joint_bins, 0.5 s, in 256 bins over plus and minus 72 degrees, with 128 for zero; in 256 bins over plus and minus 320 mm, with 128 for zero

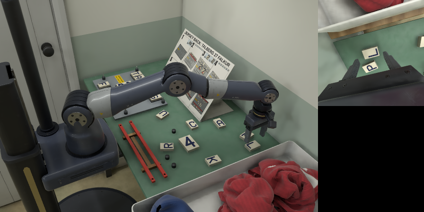R joints 24 76 20 0 84 65, 682 -273 61, 0 1 -100, -100 -3 0, 72. Torso joints 480. Base. Camera -82 -910 925, 36 70 -61, 89 -46 0

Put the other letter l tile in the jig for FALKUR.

128 131 130 128 124 128 167 128 128 128 128
